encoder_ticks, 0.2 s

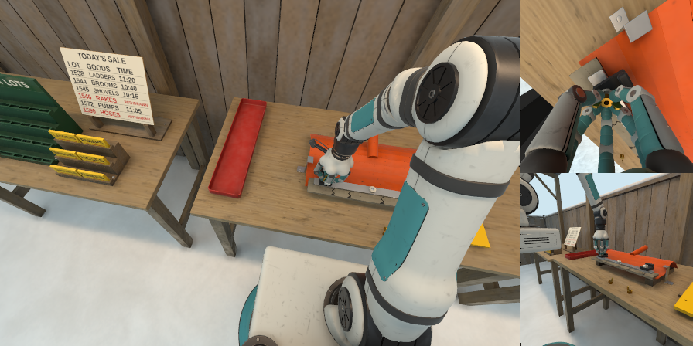R joints -6 23 124 0 33 91, 483 42 105, 0 0 -100, 8 -100 0, 10, tips 0 -19 147, 18 -5 145, 7 9 147, -5 7 147, -10 -3 147. Torso joints 751. Base. Camera 10 201 833, 52 10 -85, 20 -98 0
1983,2310,3464,2044,2420,3088,10,0,-19,147,18,-5,145,7,9,147,-5,7,147,-10,-3,147,751,0,0,2048

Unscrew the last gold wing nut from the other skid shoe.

1983,2311,3460,2041,2423,2799,0,0,-6,140,2,-2,136,-5,-8,134,6,-8,134,9,3,134,751,0,0,2048
